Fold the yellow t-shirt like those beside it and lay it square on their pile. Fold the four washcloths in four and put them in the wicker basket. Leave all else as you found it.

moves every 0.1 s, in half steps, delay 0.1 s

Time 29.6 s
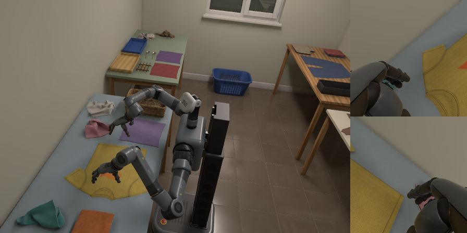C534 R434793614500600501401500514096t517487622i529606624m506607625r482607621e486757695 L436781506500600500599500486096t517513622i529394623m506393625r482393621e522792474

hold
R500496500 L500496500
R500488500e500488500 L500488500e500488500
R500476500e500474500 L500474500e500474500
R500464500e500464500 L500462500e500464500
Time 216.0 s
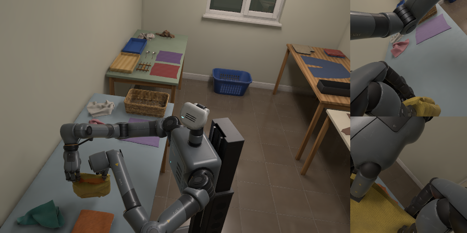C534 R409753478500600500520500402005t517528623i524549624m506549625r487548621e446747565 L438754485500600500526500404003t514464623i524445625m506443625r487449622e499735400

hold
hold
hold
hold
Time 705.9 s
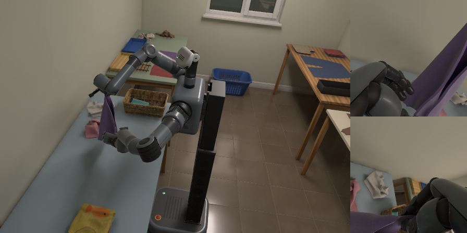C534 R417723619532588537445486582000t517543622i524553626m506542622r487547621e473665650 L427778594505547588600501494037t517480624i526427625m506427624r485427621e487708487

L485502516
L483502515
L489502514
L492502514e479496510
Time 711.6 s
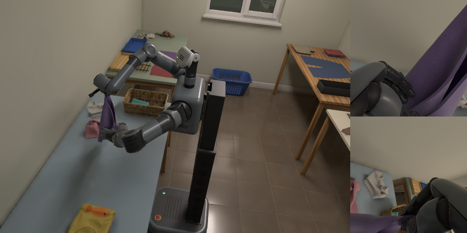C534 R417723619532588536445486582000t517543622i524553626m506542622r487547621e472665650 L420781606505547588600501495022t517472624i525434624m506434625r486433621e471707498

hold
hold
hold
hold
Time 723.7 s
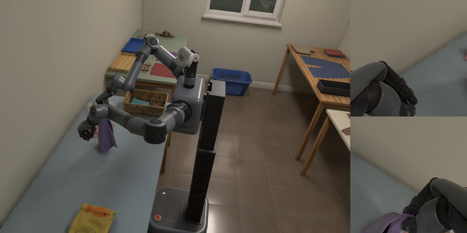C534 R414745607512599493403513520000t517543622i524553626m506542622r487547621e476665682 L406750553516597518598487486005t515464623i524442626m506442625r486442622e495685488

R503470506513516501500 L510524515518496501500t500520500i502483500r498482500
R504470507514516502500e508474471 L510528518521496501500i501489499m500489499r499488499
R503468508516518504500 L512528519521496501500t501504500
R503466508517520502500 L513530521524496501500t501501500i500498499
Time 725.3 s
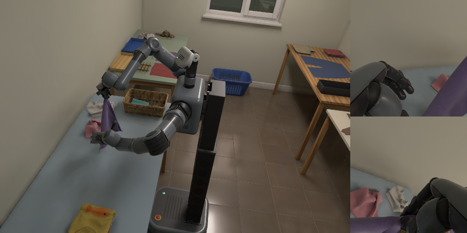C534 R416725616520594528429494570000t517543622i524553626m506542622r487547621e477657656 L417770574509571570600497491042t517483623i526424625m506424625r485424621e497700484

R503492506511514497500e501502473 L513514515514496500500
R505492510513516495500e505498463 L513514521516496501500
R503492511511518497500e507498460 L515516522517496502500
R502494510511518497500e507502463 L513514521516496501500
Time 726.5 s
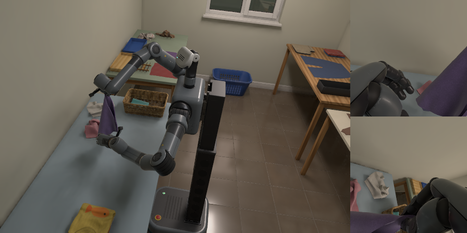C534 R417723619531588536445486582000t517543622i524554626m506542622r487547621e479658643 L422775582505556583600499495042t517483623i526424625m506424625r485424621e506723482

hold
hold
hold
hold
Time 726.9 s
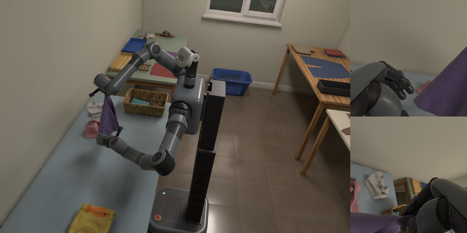C534 R417723619531588536445486582000t517543622i524554626m506542622r487547621e479658643 L422775582505556583600499495042t517483623i526424625m506424625r485424621e506723482

hold
hold
hold
hold
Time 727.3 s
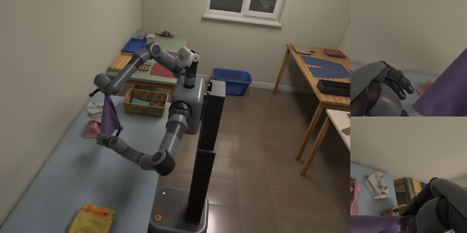C534 R417723619531588536445486582000t517543622i524554626m506542622r487547621e479658643 L422775582505556583600499495042t517483623i526424625m506424625r485424621e506723482

hold
hold
hold
hold
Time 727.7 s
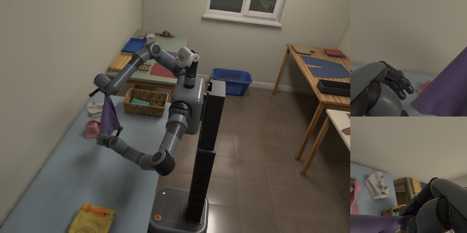C534 R417723619531588536445486582000t517543622i524554626m506542622r487547621e479658643 L422775582505556583600499495042t517483623i526424625m506424625r485424621e506723482

hold
hold
hold
hold
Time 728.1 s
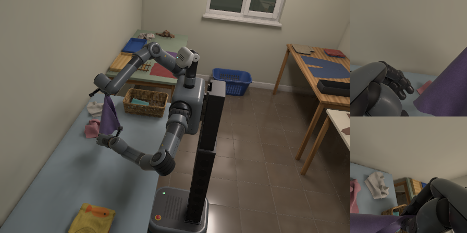C534 R417723619531588536445486582000t517543622i524554626m506542622r487547621e479658643 L422775582505556583600499495042t517483623i526424625m506424625r485424621e506723482

hold
hold
hold
hold
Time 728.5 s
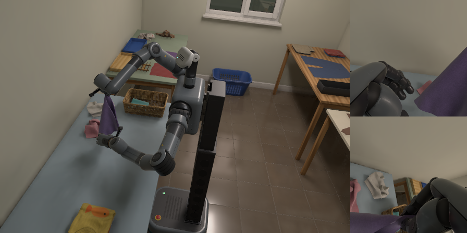C534 R417723619531588536445486582000t517543622i524554626m506542622r487547621e479658643 L422775582505556583600499495042t517483623i526424625m506424625r485424621e506723482

hold
hold
hold
hold
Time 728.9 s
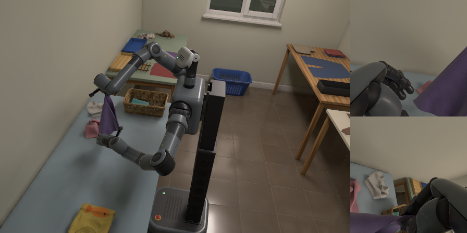C534 R417723619531588536445486582000t517543622i524554626m506542622r487547621e479658643 L422775582505556583600499495042t517483623i526424625m506424625r485424621e506723482

hold
hold
hold
hold
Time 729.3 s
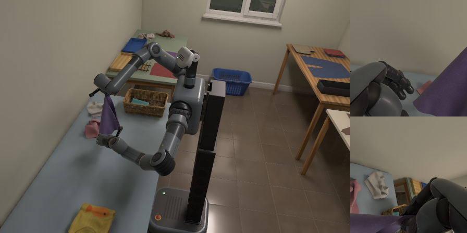C534 R417723619531588536445486582000t517543622i524554626m506542622r487547621e479658643 L422775582505556583600499495042t517483623i526424625m506424625r485424621e506723482

hold
hold
hold
hold
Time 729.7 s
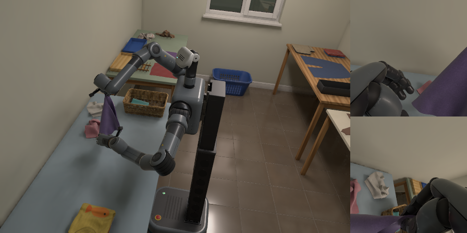C534 R417723619531588536445486582000t517543622i524554626m506542622r487547621e479658643 L422775582505556583600499495042t517483623i526424625m506424625r485424621e506723482

hold
L502488504504498501500t500498500i500502500m500502500r500502500
L503474508510494501500t500497500m500501500
L506464514513492501500t500491499i500505499m500503499r500502500
L506456517516490501500t500499500i500501500m500501500
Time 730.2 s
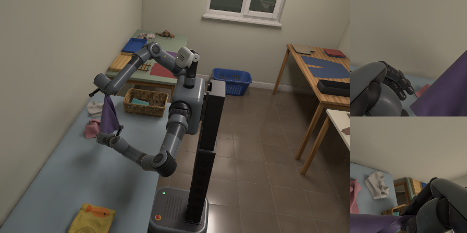C534 R417723619531588536445486582000t517543622i524554626m506542622r487547621e479658643 L422770584502551586600500498036t517479623i526427625m506426624r485426621e509726482

L508452521518488501500t500495500i500504500m500503500
L506450525521486501500t500503501i500499501m500500501
L506450528523486502500i500499500
L505450532523486502500m500499500e522564523
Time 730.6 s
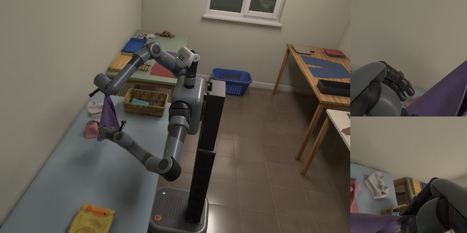C534 R417723619531588536445486582000t517543622i524554626m506542622r487547621e479658643 L423759589493538592600501508035t517479624i526428625m506427625r485426621e515737484

L502452535520484502500
L498456540518484504500
L494462541517486502500
L491468538514488502500
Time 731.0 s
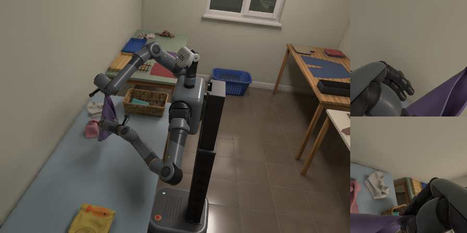C534 R417723619531588536445486582000t517543622i524554626m506542622r487547621e479658643 L423749598482524595598501519036t517480624i526427625m506427625r485426621e516752492

L490474534513490501500
L491480527510492501500
L495488514506494503500
hold
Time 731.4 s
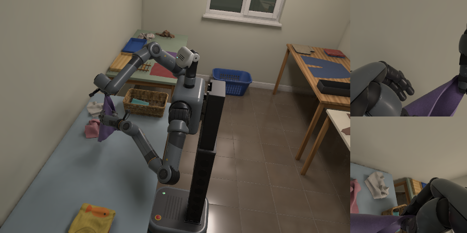C534 R417723619531588536445486582000t517543622i524554626m506542622r487547621e479658643 L420744603475517595597501525036t517480624i526427625m506427625r485426621e514761501

L500500500500500500500
hold
hold
L500502506
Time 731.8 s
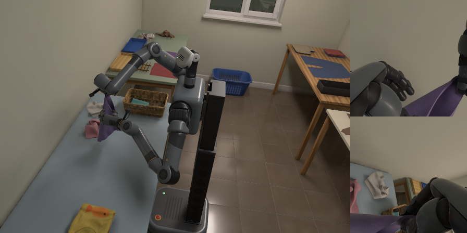C534 R417723619531588536445486582000t517543622i524554626m506542622r487547621e479658643 L420744603475517595597500525036t517480624i526427625m506427625r485426621e514761501

L499500513
L498500517
L498500520
L496500521e481506512
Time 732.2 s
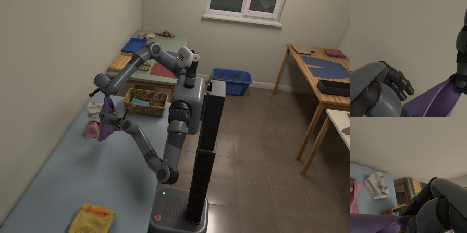C534 R417723619531588536445486582000t517543622i524554626m506542622r487547621e479658643 L420745607475517595597501525036t517480624i526427625m506427625r485426621e512763503

L492500523
L492500526
L492502526500500497500
L492504529
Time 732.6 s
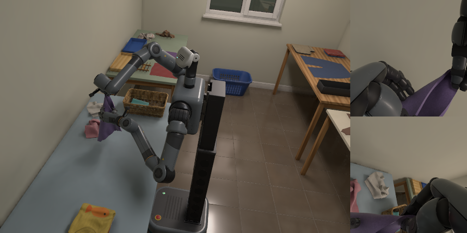C534 R417723619531588536445486582000t517543622i524554626m506542622r487547621e479658643 L418745612475517595597500525036t517480624i526427625m506427625r485426621e508765507

L491508530
L495516520497498500500
L503520508494496500500
L510528501493496499500
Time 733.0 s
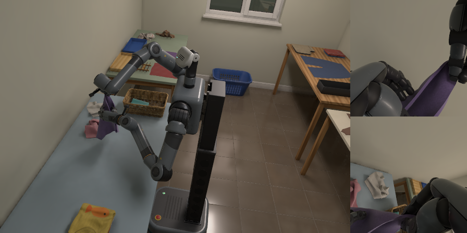C534 R417723619531588536445486582000t517543622i524554626m506542622r487547621e479658643 L417748616474519595596500526036t517480624i526427625m506427625r485426621e506768511

L514534500491496497500
L516536498493496496500e520504499
L514534500494496497500e518504498
L513532498493498499500e520504499
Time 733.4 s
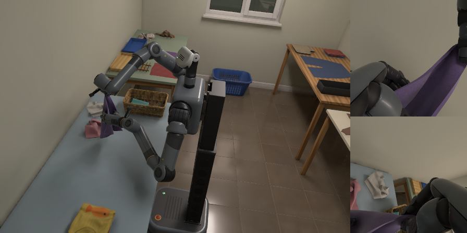C534 R417723619531588536445486582000t517543622i524554626m506542622r487547621e479658643 L420755616472525593596500529036t517480624i526427625m506427625r485426621e510770512

L513532495493498499500e520504499
L511530494494498497500
L510530493494498497500
L510530493493498499500
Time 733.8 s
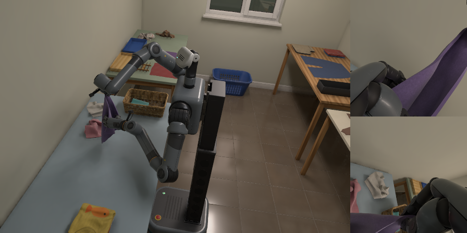C534 R417723619531588536445486582000t517543622i524554626m506542622r487547621e479658643 L422762615471530591595500531036t517480624i526427625m506427625r485426621e515770512

L510530493494496497500
L510528493496498499500
L508524494496498499500
L508522494496498499500
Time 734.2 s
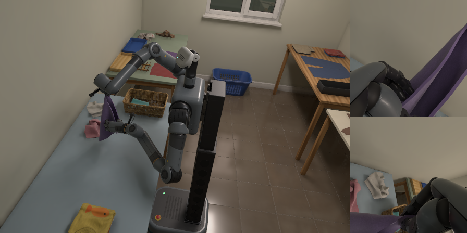C534 R417723619531588536445486582000t517543622i524554626m506542622r487547621e479658643 L424769613469534589595500533036t517480624i526427625m506427625r485426621e519771512

L508522494496498499500
L507522496496500499500e508496494
L505518494496500499500e504494493
L504514496e506498497
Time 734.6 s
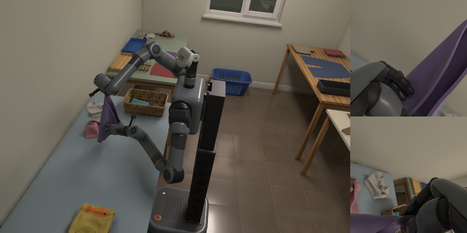C534 R417723619531588536445486582000t517543622i524554626m506542622r487547621e479658643 L426773612469537588594500533036t517480624i526427625m506427625r485426621e521770511

L504512496499498499500e508500500
L503508497
hold
hold
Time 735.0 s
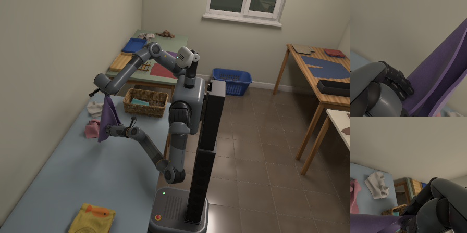C534 R417723619531588536445486582000t517543622i524554626m506542622r487547621e479658643 L426775611468537587594500534036t517480624i526427625m506427625r485426621e523771511

hold
hold
hold
hold
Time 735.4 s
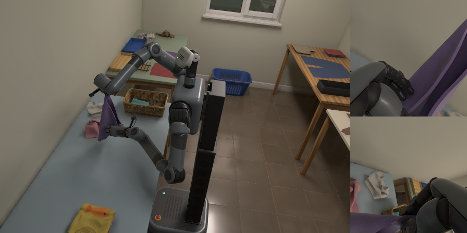C534 R417723619531588536445486582000t517543622i524554626m506542622r487547621e479658643 L426775611468537587594500534036t517480624i526427625m506427625r485426621e523771511

hold
hold
hold
hold
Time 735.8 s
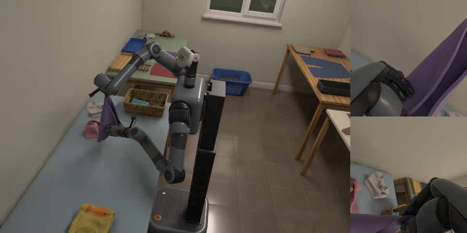C534 R417723619531588536445486582000t517543622i524554626m506542622r487547621e479658643 L426775611468537587594500534036t517480624i526427625m506427625r485426621e523771511

hold
hold
hold
hold
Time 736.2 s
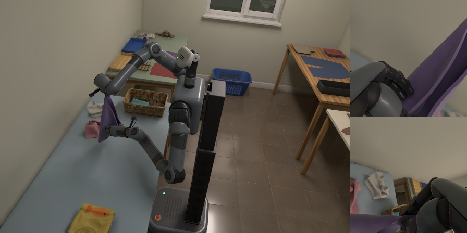C534 R417723619531588536445486582000t517543622i524554626m506542622r487547621e479658643 L426775611468537587594500534036t517480624i526427625m506427625r485426621e523771511

hold
hold
hold
hold
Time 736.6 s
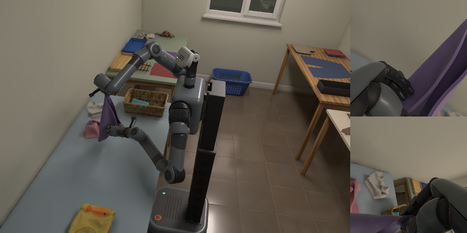C534 R417723619531588536445486582000t517543622i524554626m506542622r487547621e479658643 L426775611468537587594500534036t517480624i526427625m506427625r485426621e523771511

hold
hold
hold
hold
